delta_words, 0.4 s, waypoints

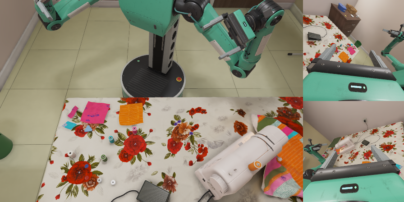R -299 350 610, 57 29 -77, -81 36 -46, 110. L 232 413 518, -88 30 -36, -46 -40 79, 110. Camera 903, 2 84 54, 100 -2 0

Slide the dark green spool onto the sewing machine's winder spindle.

R right 0 L left 8 down 8 near 6 tipright 1
